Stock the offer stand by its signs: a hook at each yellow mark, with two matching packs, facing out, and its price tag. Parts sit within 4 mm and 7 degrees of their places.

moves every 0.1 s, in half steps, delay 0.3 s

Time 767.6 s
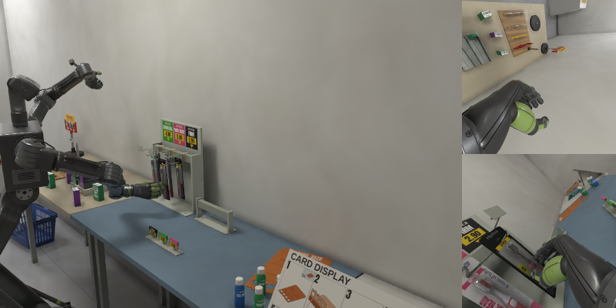C515 R410676774579501562561492421016t515530624i521562626m504561626r487555622l473557609e368641702 L311555884532486594549418471028t515475624i521432625m504432625r487431621l473430610e250580840

R519498515
R510498506
R504498503e494508501
hold
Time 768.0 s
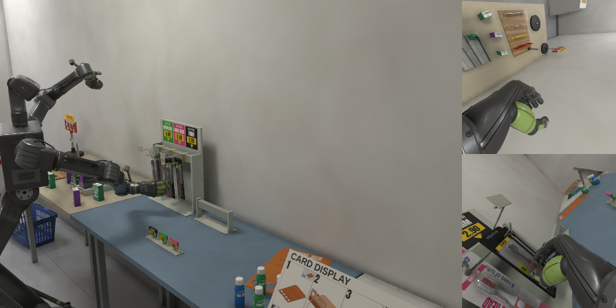C515 R416676779579502561561493421016t515530624i521562626m504561626r487555622l473557609e365641707 L311555884532486594549418471028t515475624i521432625m504432625r487431621l473430610e250580840

R500498496
hold
hold
hold
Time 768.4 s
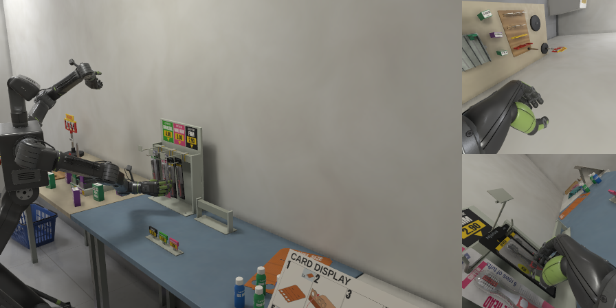C515 R418676781579502561561493421016t515530624i521562626m504561626r487555622l473557609e364642708 L311555884532486594549418471028t515475624i521432625m504432625r487431621l473430610e250580840

R503494496
R505492497
R508490498e499504498
R508490498
R507494492
R508496489
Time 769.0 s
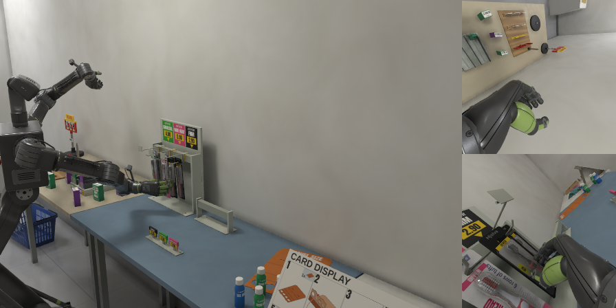C515 R419675781579502561561493421016t515530624i521562626m504561626r487555622l473557609e364642708 L311555884532486594549418471028t515475624i521432625m504432625r487431621l473430610e250580840

R512498483
R516498478
R519496475
R519496475
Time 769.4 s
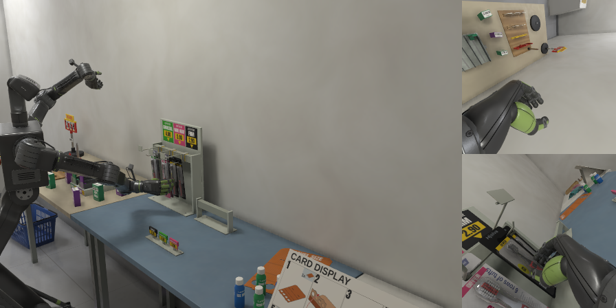C515 R421674781579502561561493421016t515530624i521562626m504561626r487555622l473557609e365642706 L311555884532486594549418471028t515475624i521432625m504432625r487431621l473430610e250580840

R513498482
R507498487
R501500493
R499504498
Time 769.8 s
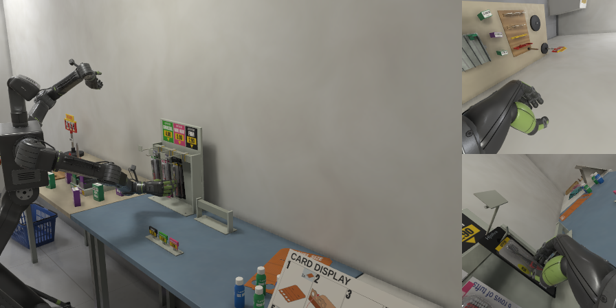C515 R425674776579502561561493421016t515530624i521562626m504561626r487555622l473557609e367641702 L311555884532486594549418471028t515475624i521432625m504432625r487431621l473430610e250580840

R499508498
R499506498
R499502498
R498500496
